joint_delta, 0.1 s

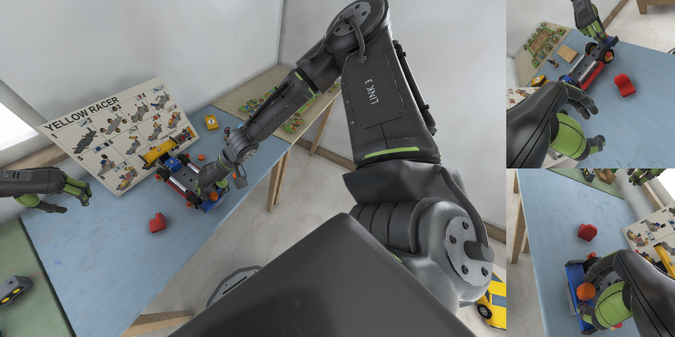R joints 118 32 -146 119 73 -8 26, 395 -82 87, -2 1 -100, 39 92 0, 31, tips 15 24 124, 24 71 125, 7 71 125, -10 41 62, -22 40 56. L joints 85 54 -82 80 119 -77 -66, 504 252 179, 0 1 -100, -2 100 1, 33, tips 16 -23 124, 24 -70 126, 6 -71 125, -10 -41 66, -21 -39 59. Torso joints 360. Base. Camera 87 -39 583, 53 -33 -78, -53 -85 0

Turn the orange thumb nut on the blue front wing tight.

R479518525482726485224499t500500500i500499500m499499500r500500500l501500500 L499500500500500501500499t500500500l501500499 B500500500
